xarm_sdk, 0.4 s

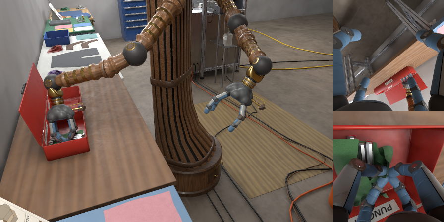R -246 -894 885, 31 -29 -90, 0 -95 30, 7, tips 0 -16 171, 11 0 168, 0 11 168, -11 -1 168. L 406 -547 990, -44 -39 -81, 70 -72 -2, 160, tips 0 89 179, 90 0 179, 0 -90 179, -90 0 179. Base. Camera 643 -1505 1599, -41 76 -51, 89 46 -3
right.set_servo_cartesian([-246.0, -894.2, 885.5, 161.5, -17.4, 5.6])
right.set_gripper_position(32)
right.move_thumb(0.0, -16.3, 170.9)
right.move_index(10.8, -0.4, 167.8)
right.move_middle(-0.2, 10.6, 168.4)
right.move_ring(-10.7, -0.8, 167.9)
left.set_servo_cartesian([406.5, -546.9, 990.3, -178.3, 36.0, 45.0])
left.set_gripper_position(695)
left.move_thumb(0.0, 89.4, 178.5)
left.move_index(89.6, 0.1, 178.9)
left.move_middle(0.0, -89.9, 178.7)
left.move_ring(-90.1, 0.0, 179.1)
base.move(0.0, 0.0, 0.0)

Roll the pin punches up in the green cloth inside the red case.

right.set_servo_cartesian([-247.7, -892.5, 883.9, 161.5, -17.4, 5.6])
right.set_gripper_position(0)
right.move_thumb(0.0, -7.9, 168.4)
right.move_index(0.5, -0.4, 163.4)
right.move_middle(-0.1, 0.6, 163.7)
right.move_ring(-0.2, 0.3, 163.6)
left.set_servo_cartesian([406.4, -546.9, 990.4, -178.4, 36.0, 45.0])
left.set_gripper_position(694)
left.move_thumb(0.0, 89.6, 178.5)
left.move_index(90.2, 0.1, 178.4)
left.move_middle(0.0, -89.4, 178.5)
left.move_ring(-90.2, 0.0, 178.5)
base.move(-0.1, 0.0, 0.0)
